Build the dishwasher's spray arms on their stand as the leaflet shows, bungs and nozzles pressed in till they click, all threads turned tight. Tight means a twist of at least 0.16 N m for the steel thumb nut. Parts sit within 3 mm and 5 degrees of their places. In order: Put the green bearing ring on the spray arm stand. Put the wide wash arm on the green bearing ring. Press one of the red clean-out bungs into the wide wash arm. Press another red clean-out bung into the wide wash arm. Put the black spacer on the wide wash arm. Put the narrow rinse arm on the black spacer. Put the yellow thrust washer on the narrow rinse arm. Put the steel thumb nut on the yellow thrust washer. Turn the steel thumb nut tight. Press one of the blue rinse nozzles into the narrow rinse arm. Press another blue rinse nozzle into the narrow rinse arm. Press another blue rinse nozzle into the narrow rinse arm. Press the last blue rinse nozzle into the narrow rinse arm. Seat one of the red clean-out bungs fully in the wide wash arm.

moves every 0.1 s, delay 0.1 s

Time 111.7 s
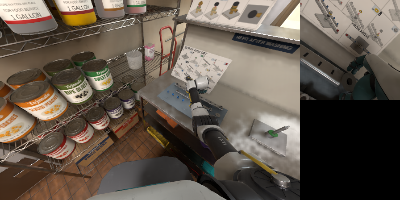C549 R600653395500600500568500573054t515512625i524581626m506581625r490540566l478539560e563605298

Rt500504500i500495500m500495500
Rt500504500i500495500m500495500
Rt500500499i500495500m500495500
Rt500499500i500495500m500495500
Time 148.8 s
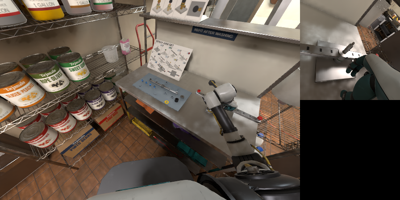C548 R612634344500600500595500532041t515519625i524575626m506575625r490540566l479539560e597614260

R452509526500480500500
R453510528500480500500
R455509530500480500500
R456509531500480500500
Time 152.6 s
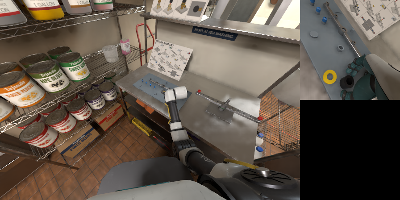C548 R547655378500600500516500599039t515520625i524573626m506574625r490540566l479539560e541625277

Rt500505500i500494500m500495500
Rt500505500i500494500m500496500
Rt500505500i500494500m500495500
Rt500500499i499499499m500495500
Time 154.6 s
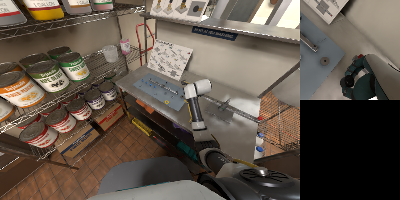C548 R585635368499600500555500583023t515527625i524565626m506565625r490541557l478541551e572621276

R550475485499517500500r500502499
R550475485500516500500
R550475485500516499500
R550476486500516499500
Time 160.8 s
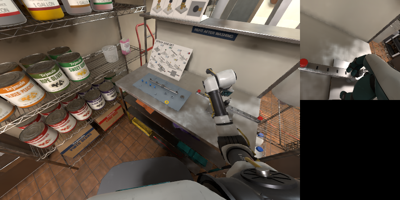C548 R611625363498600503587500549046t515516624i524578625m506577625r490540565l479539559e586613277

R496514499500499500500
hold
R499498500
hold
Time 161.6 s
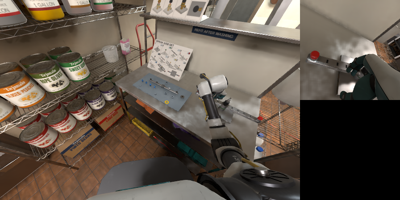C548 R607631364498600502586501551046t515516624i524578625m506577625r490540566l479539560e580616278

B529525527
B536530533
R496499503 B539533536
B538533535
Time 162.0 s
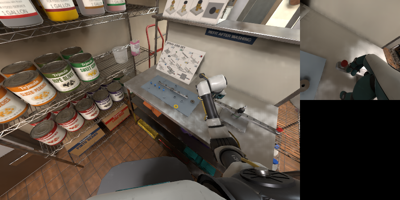C548 R606631364498600502586501551046t515516624i524578625m506577625r490540566l479539560e580616278

B534530531
B527523526
B518515517
hold
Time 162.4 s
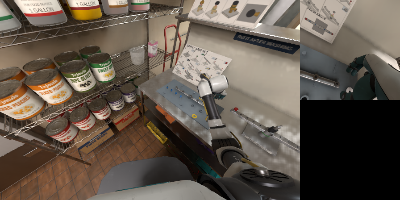C549 R608631362498600502586500551046t515516625i524578625m506577625r490540566l479539560e584616275

hold
hold
hold
hold
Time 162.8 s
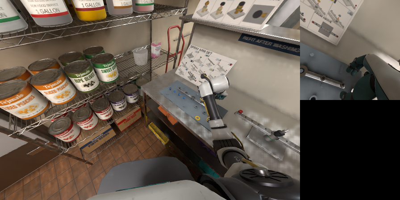C548 R608631363498600502586501551046t515516625i524578625m506577625r490540566l479539560e582616276

hold
hold
hold
hold
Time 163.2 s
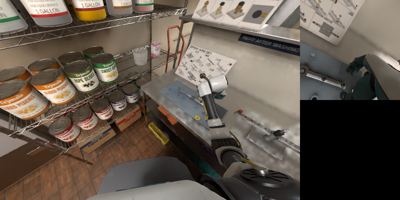C549 R607631363498600502586500551046t515516625i524578625m506577625r490540566l479539560e582616276

hold
hold
R493502507500498500500
R487508517500496499500
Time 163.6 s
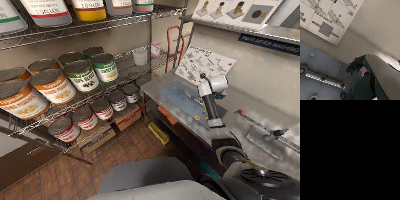C548 R607631364498600502586501551046t515516625i524578625m506577625r490540566l479539560e582616276

R481514527499494499500
R478517533499493499500
R476518535499492499500
R476518534500492499500
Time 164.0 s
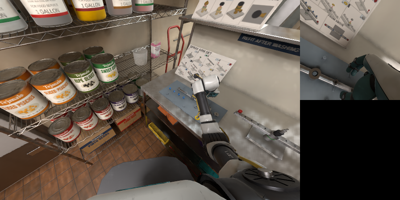C548 R601637374499600501582501558046t515516625i524578625m506577625r490540566l479539560e572616283

R480515528500493499500
R485510520500495499500
R492504510
hold
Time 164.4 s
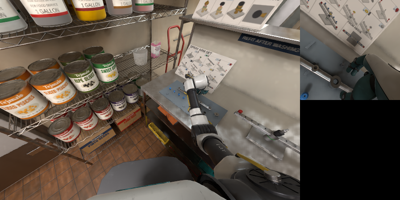C549 R593644385500600499576501565046t515516625i524578625m506577625r490540566l479539560e562613291

hold
hold
hold
R497506502
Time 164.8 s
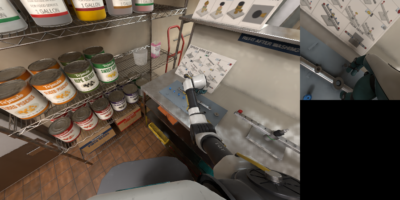C549 R593644386500600500575500566046t515516625i524578625m506577625r490540566l479539560e561613292

R496514504
R496518503
R497517501
R498514499501500500500
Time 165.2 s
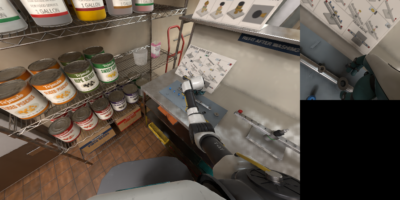C549 R592650388500600500575500566046t515516625i524578625m506577625r490540566l479539560e560612293

R499511499
R499506498
R499501499
R499498499
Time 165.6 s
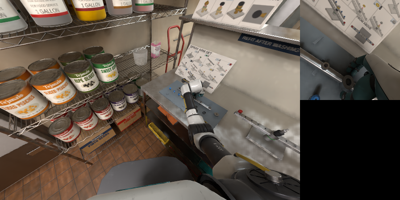C549 R591655388500600500576500566046t515516625i524578625m506577625r490540566l479539560e559613292

hold
hold
Rt500505500i500495500m500495500
hold
Rt500505500i500495500m500495500
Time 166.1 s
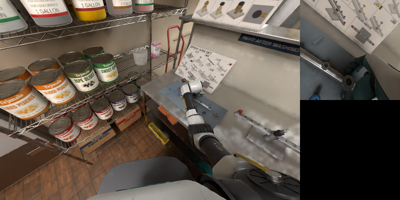C549 R591655388500600500575500566041t515519625i524575625m506574625r490540566l479539560e559613292

Rt500504500i500495500m500495500
Rt500504500i500495500m500495500
Rt499500500i500495500m500495500
Rt500499500i500495500m500495500
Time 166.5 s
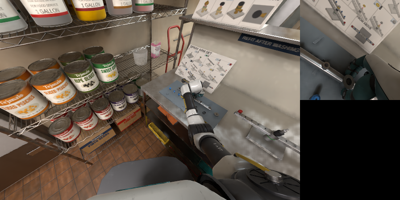C549 R591655388500600500575500566031t515523625i524568625m506568625r490540566l479539560e559613292

Ri500494500m500501500
Rt500502500i499499500m500499500
Rt500510498i499498499m500497499r500500499l500501499
Rt501516497i499496498m500494498r500500497l501500497
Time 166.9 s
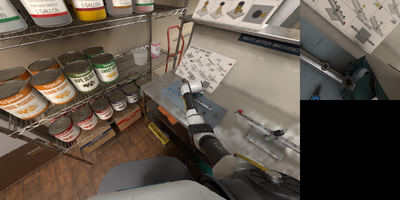C549 R591655388500600500576500566030t515521625i524566626m506567625r490540566l479539560e559613292

Rt501512497l501500497
R499494499t501512497i499494498r500500497l501500497
R499488499t501512497m499494498r500500497l501500497
R499481499t501513497r500500497
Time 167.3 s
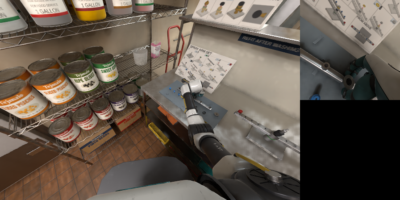C549 R591654388500600500576500566027t515524624i524566625m507566625r490540562l479539556e559613292

R499476499t501514497i499493499m500493498r500500497l500500498
R505473496500498500500t501515496i499492498m500493497r500500497l500500498
R514473491500494500500t501517496m500492497l500501498
R526472485500490500500r500501498
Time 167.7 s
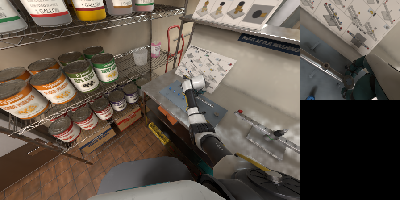C549 R594644386500600500573500568027t515524624i524565625m506566625r490540558l479539553e563613291

R535468480500487500500l500501499
R540463477500485500500l500501499
R540461476500484500500r499501499
R539460477500484500500
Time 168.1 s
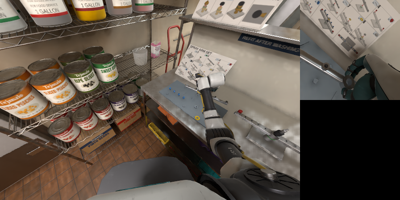C549 R607633379500600500560500580027t515524624i524565625m506566625r490541557l479541552e577612285

R539461477500484500500r499501499l500501499
R535464479500485500500
R529470482500488500500
R519478488500492501500
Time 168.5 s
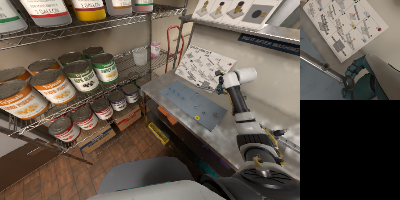C548 R622619371500600500541500591027t515524624i524565625m506566625r490542556l478542551e601601275

hold
hold
hold
hold
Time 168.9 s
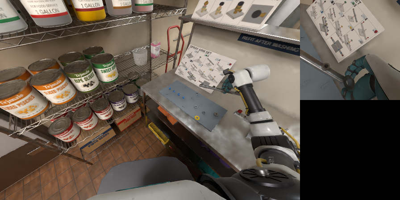C548 R626616369499600500537500593027t515524624i524565625m506566625r490542556l478542551e608595271

R500497499
hold
R500497498
R500498498
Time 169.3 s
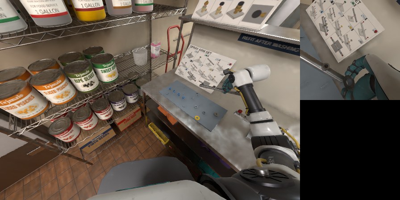C548 R626616369499600500537500593027t515524624i524565625m506566625r490542556l478542551e608594271

hold
hold
hold
B501499496
B503498486
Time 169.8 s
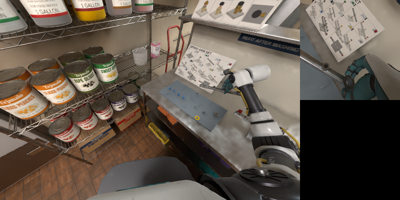C548 R626616369499600500537500593027t515524624i524565625m506566625r490542556l478542551e609594270

B505495471
B508492457
B510490445
B512488436
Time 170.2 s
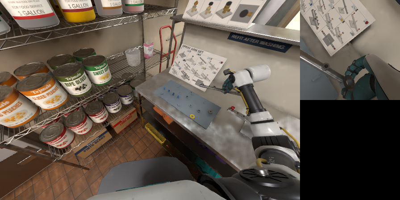C548 R627616369500600500537500593027t515524624i524565625m506566625r490542556l478542551e609594271

B513487431
B513486428
B512487431
B511488436
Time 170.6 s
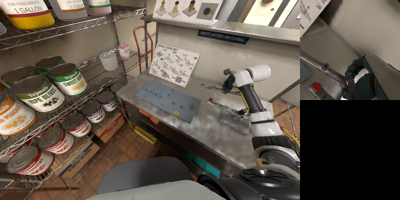C549 R627616369499600500537500593027t515524624i524565625m506566625r490542556l478542551e609594270

B510490446
R498496498500500499500 B508492457
B505495471
B503497486
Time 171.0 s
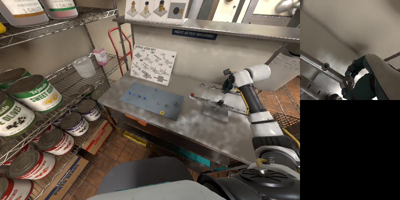C549 R626616369500600500537500593027t515524624i524565625m506566625r490542556l478542551e609594269

hold
hold
hold
hold
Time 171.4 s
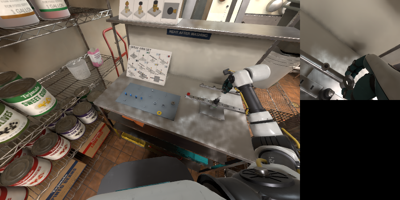C549 R626616369500600500537500593027t515524624i524565625m506566625r490542556l478542551e609594270

R495500494500501500500
R489503489500502499500
R487504487500503499500
R488503488501503499500
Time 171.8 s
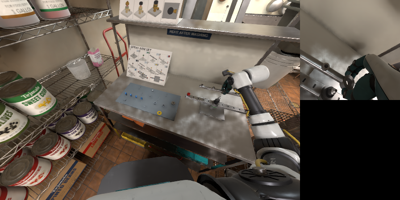C549 R624617366501600500539500592027t515524624i524565625m506566625r490542556l478542551e610595266

R492504492
R496505496
R499506499
R499506500
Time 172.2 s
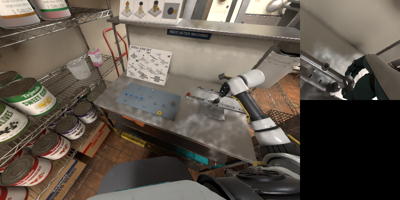C548 R622619364501600501541499591027t515524624i524565625m506566625r490542556l478542551e612595264

R499506500
R499506499
R499506499
R499505499
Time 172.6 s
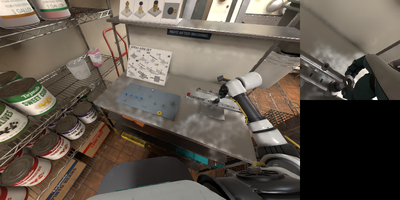C548 R622623364501600501541499591027t515524624i524565625m506566625r490542556l478542551e611596263

R498504500
R499505499
R499508499
R499511499
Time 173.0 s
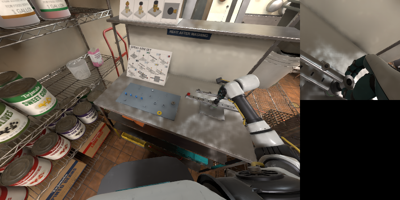C548 R622626364501600501541499591027t515524624i524565625m506566625r490542556l478542551e610598263

R499510500
R499507500
hold
hold
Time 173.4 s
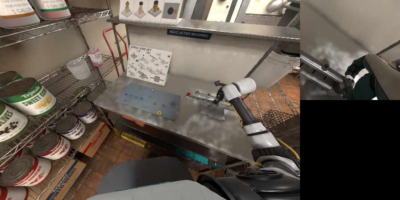C548 R622631364501600501541499591027t515524624i524565625m506566625r490542556l478542551e608600262

R499498499
hold
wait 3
R498498500
hold
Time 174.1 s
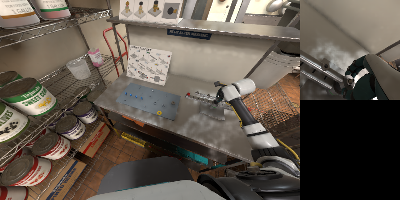C548 R622631364501600501541499591027t515524624i524565625m506566625r490542556l478542551e608600262

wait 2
R499499499t501508498i500496499m500496498
Rt500499500i500499500m500499500
Rt500498500i500502500m500502500
R499496500t500496500i500504500m500504500
